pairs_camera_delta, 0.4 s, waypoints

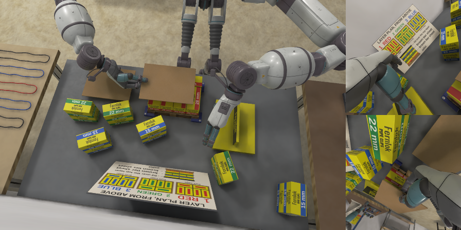R -129 -152 1016, 99 11 -7, 2 38 92, 0, tips 21 46 152, 29 66 154, 6 65 154. L 171 51 923, 3 48 88, 45 -79 41, 119, tips 22 21 148, 29 -137 150, 6 -136 151. Camera 1037, 1 -38 -93

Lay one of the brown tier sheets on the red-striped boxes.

R: position x=+0 y=+0 z=+0 rotation rx=+0.0 ry=+0.0 rz=+0.1 thumb thumb_x=+1 thumb_y=+11 thumb_z=-4 index index_x=+0 index_y=-7 index_z=-3 middle middle_x=+0 middle_y=-3 middle_z=-1 | L: position x=+29 y=+88 z=-36 rotation rx=+3.8 ry=-11.7 rz=-22.8 thumb thumb_x=+0 thumb_y=+0 thumb_z=+0 index index_x=+0 index_y=-1 index_z=+0 middle middle_x=+0 middle_y=+0 middle_z=+1
